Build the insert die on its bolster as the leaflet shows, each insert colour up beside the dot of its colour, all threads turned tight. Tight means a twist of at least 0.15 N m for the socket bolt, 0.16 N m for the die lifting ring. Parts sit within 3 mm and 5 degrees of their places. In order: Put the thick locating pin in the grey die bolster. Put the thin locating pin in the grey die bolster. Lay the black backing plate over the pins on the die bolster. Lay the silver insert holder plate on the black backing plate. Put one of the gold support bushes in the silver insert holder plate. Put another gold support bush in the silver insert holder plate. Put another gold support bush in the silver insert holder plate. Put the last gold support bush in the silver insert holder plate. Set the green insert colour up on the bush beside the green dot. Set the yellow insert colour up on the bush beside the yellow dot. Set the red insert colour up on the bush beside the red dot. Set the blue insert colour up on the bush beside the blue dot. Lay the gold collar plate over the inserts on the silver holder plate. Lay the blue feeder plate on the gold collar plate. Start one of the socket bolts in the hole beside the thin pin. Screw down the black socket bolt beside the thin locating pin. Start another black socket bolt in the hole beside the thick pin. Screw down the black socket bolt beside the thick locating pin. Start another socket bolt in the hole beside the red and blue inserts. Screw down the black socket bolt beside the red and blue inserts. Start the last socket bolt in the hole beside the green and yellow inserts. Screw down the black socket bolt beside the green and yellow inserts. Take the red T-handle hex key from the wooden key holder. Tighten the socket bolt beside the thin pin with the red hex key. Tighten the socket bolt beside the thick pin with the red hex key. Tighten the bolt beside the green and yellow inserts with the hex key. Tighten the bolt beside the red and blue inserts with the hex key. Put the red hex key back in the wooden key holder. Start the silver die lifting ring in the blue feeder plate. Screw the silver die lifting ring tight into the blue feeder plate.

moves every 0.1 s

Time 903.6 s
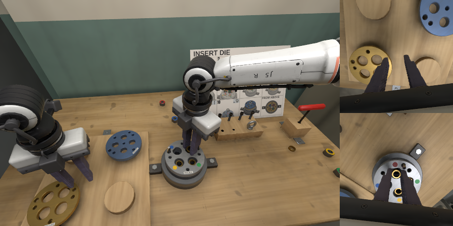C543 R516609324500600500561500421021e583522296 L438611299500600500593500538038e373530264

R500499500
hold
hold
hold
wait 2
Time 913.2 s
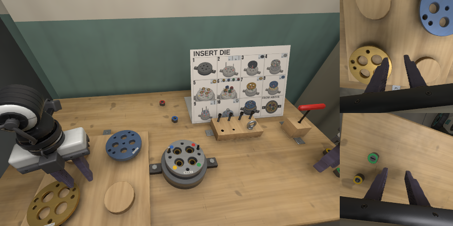C543 R625618313499600500403499477042e636533242 L438611299500600500593500538038e373530264

R549505497500523499500
R534503498500516499500
R521502498500510499500
R509501500
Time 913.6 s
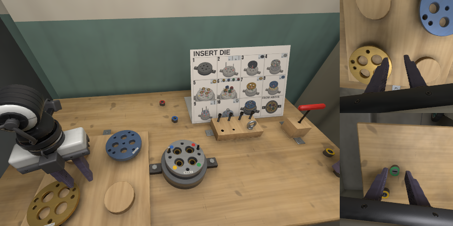C543 R638619312499600500400499499042e636534240 L438611299500600500593500538038e373530264

R502501501500501499500
hold
R500500500
hold
R500500500
R500501500
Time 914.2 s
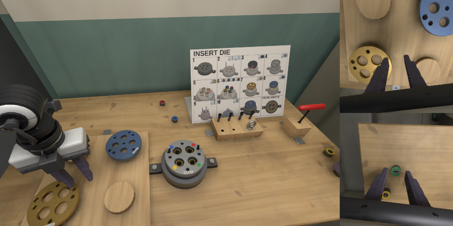C543 R639619313500600500400500499042e636534240 L438611299500600500593500538038e373530264

R501505500
R502509500500499500500
R502511499
R501511499500500500460
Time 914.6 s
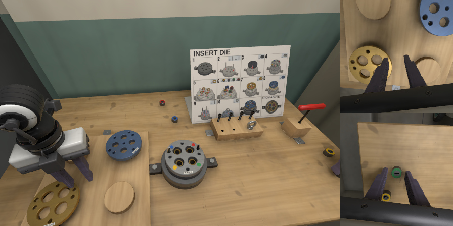C543 R639623312500600500400500498042e636535240 L438611299500600500593500538038e373530264

R500507500501500500460
R499503500501500500460
R500500500500500500460
R500500500
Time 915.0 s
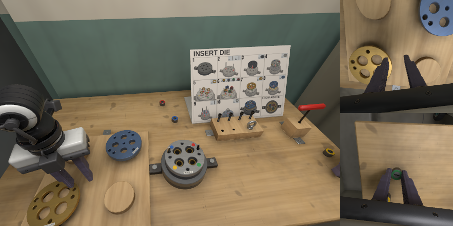C543 R639625312500600500400500498025e636535241 L438611299500600500593500538038e373530264

R500500501
hold
hold
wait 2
R499491500
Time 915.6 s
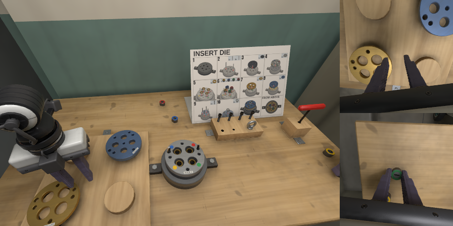C543 R639625313500600500400500498024e636535241 L438611299500600500593500538038e373530264

R497481500500498500500
R487467500500492500500
R474457500500485500500
R457457501500475500500
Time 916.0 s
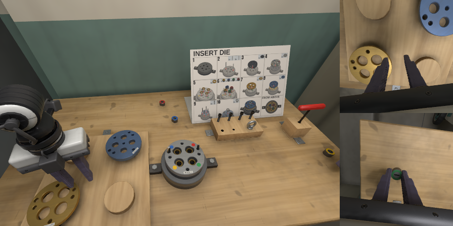C543 R633611313500600501401500486024e637534238 L438611299500600500593500538038e373530264

R443465501499467500500
R435480501499463500500
R432493501499461501500e494488521
R431499501499460501500e491486527
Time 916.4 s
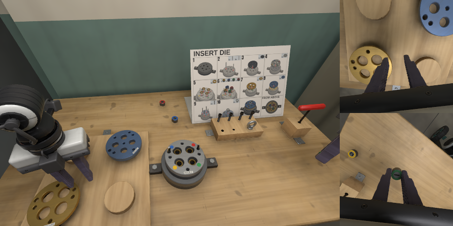C543 R607602313501600500422501437024e635530244 L438611299500600500593500538038e373530264

R431500502500460501500e487486533
R431500501500461501500
R431500501500461501500
R431501501499460501500
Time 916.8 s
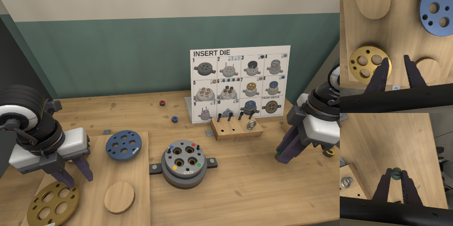C543 R577602313501600500471501404024e628524259 L438611299500600500593500538038e373530264

R431500501499460501500e468489545
R431500502500461501500e464489543
R432500501500461501500e458492542
R432500502500461501500e454496540
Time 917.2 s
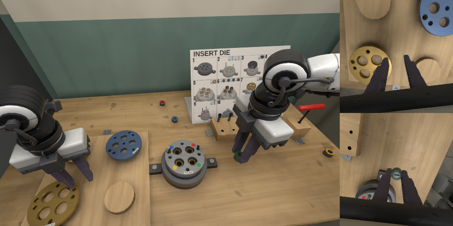C543 R547602313501600500531499405024e611520279 L438611299500600500593500538038e373530264

R433500502500462501500e451498536
R441501501500466501500
R453502501500473501500
R471506501500483501500
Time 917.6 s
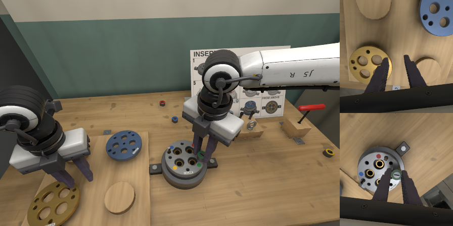C543 R521603314501600499574499433024e591520292 L439611299500600500593500538038e373530264

R486509501501491501500
R495508500
hold
R500500500500500500500
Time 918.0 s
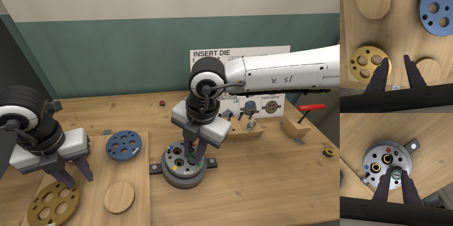C543 R517605314500600500579500439024e588522294 L438611299500600500593500538038e373530264

hold
hold
R501502500
R501504500
R501506500
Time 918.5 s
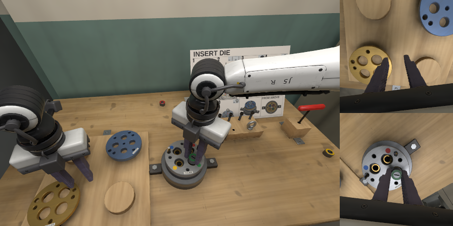C543 R517607314500600500579500439024e588523294 L438611299500600500593500538038e373530264

R500507500
R500507500
R500505500
R500502500
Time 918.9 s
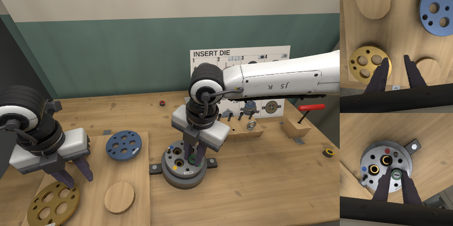C543 R517609314500600500579500439024e588524294 L438611299500600500593500538038e373530264

R500501500
hold
hold
R500501500500500500510
R500500500500500500508
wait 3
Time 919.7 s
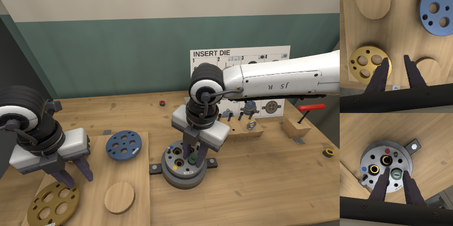C543 R517609314500600500579500439032e588524294 L438611299500600500593500538038e373530264

hold
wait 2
R500492500
R501484500500501500510
R506477501500504500500
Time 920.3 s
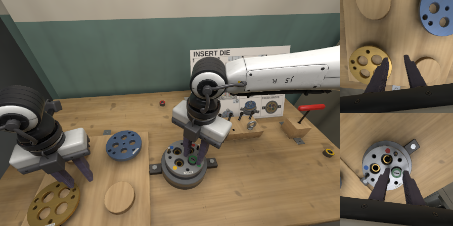C543 R518604314500600500578500438032e588523294 L438611299500600500593500538038e373530264

R515476502500508500500
R529485504500516500500e524490486
R542497505499525500500e532495482
R553504507499532500500
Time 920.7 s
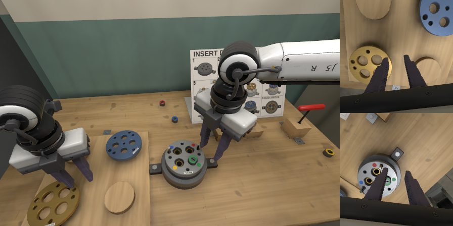C543 R532599316500600500557500418042e598519288 L438611299500600500593500538038e373530264

R560507509500536500500
R564509509500537499500
R564510508500537499500
R563512508500538499500e531508469
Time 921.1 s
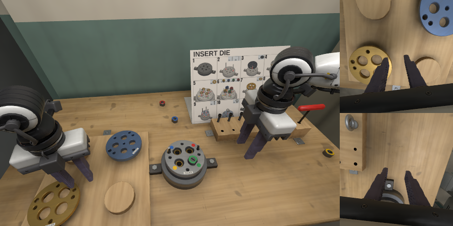C543 R560604320500600500504500400042e616522275 L438611299500600500593500538038e373530264

R563514508500538500500e526508470
R563515509500537500500e522511473
R564516509500537499500e518511476
R564516509500537499500e514509479
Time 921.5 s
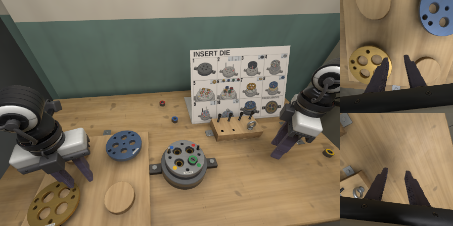C543 R588610324499600500448499414042e626527263 L438611299500600500593500538038e373530264

R563515509500537499500
R563514509500537499500
R563513508500537499500
R563511508500537499500
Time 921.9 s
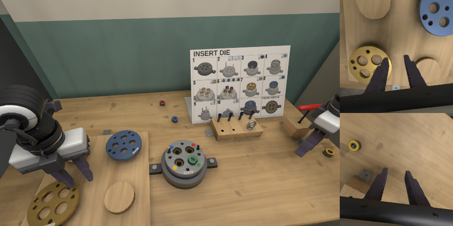C543 R616616328499600499410499456042e630531257 L438611299500600500593500538038e373530264

R562509509501537499500
R557507509501534499500e498503505
R548505507500528499500e495500509
R534503506500520499500
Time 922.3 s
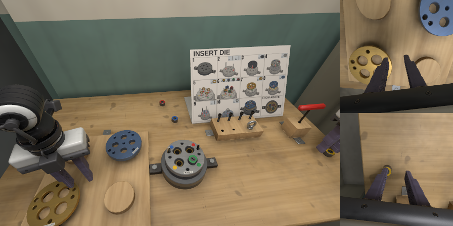C543 R639619331499600499400499502042e629532258 L438610299500600500593500538038e373530264

R520502504501512499500
R509501502501505499500
hold
hold
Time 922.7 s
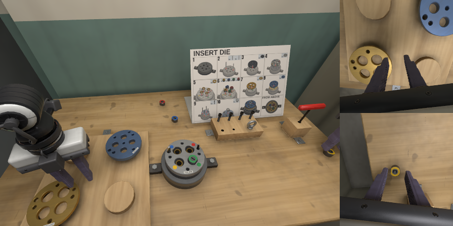C543 R643619331500600500400500510042e629533260 L438610299500600500593500538038e373530264

R499501500500500500500
hold
R500500500
R500500500
R501504500500499500500
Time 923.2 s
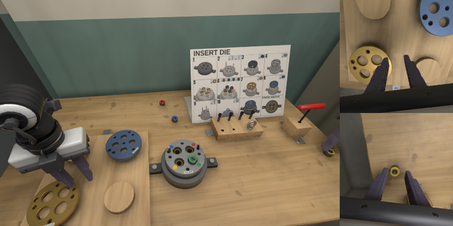C543 R642619331500600500401500510042e629533260 L438610299500600500593500538038e373530264

R503509500
R502511501500499500500
R500511501500499500460
R500507500500500500460
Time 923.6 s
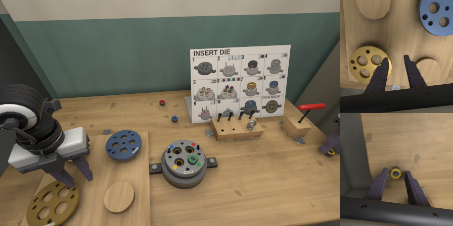C543 R643624332500600500400500508042e628535261 L438610299500600500593500538038e373530264

R500503500500500500460
R500501500500500500468
hold
hold
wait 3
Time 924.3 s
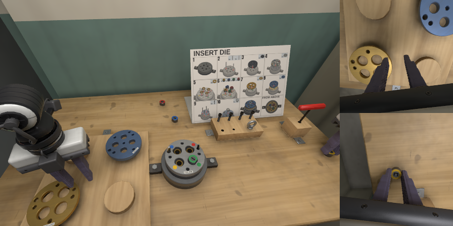C543 R643624332500600500400500509024e628535261 L438610299500600500593500538038e373530264

R499493500
R497483499500497500500
R487468498500488500500
R473458496500477500500
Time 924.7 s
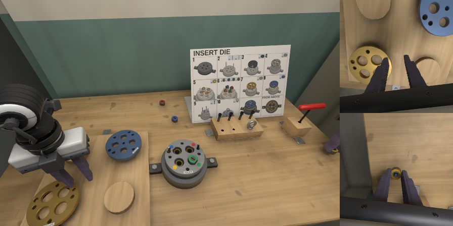C543 R640617331500600500400500501024e629532258 L438610299500600500593500538038e373530264

R458455495500464500500
R447459493499454500500
R442472492499449500500
R440485492499448501500e498491502
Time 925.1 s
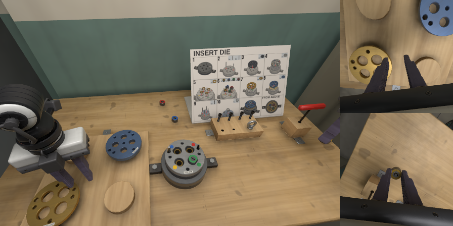C543 R619600328501600501420501441024e631527254 L438610299500600500593500538038e373530264

R440494492499448501500e496492507
R439499492499447501500e494494511
R440501492499447501500e491495516
R440500492499448501500
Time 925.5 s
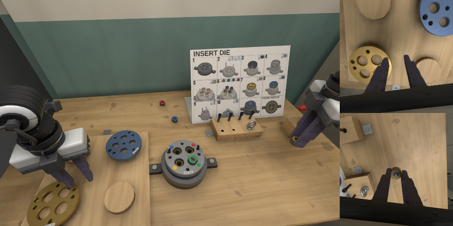C543 R597599325501600500477500403024e628525259 L438611299500600500593500538038e373530264

R440500492500448501500
R440500492500448501500
R440500492500448500500e479493528
R440500492500448500500e475493530
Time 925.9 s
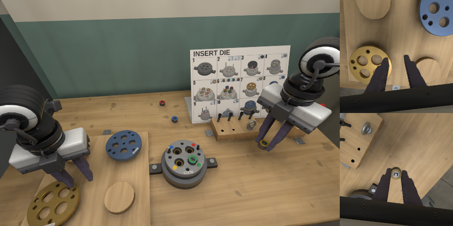C543 R567599321501600500562500421024e621522270 L438611299500600500593500538038e373530264

R441500492499448501500e472494530
R441500492499448501500
R441500493500448501500
R441500492500448500500
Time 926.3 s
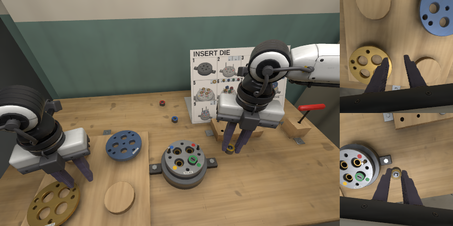C543 R541599317500600500599500489024e607521283 L438611299500600500593500538038e373530264

R441499492500448500500e458499527
R442500492500449501500e456500524
R447504493500454501500e458504520
R455510494500460501500e463508516
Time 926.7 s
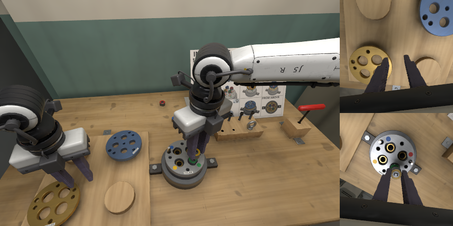C543 R519600314501600500584500554024e587521294 L438611299500600500593500538038e373530264

R470512497500473501500
R485513499500487501500
R496509500501495501500
hold
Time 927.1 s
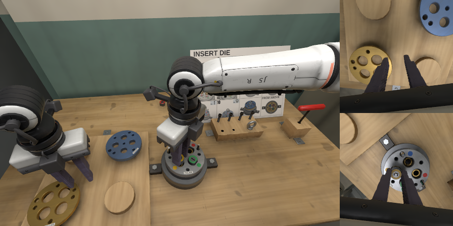C543 R507605313500600500561500579024e580525297 L438611299500600500593500538038e373530264

hold
hold
R500501500
R500504500500501500500
R500507499
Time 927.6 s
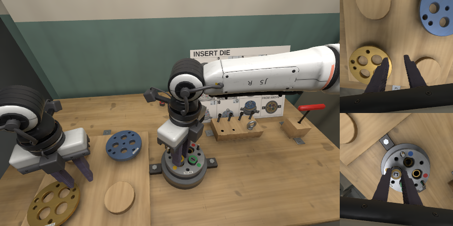C543 R507606313500600500561500579024e580525297 L438611299500600500593500538038e373530264

R500507500
R500506500
R500505500
hold
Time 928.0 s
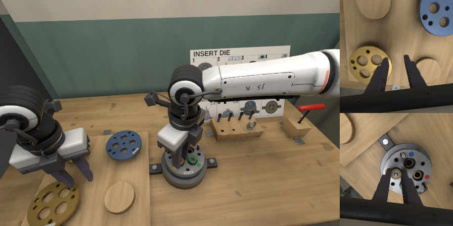C543 R507609313500600500561500579024e580527297 L438611299500600500593500538038e373530264

hold
R500501500500500500510
R500500500500500500508
hold
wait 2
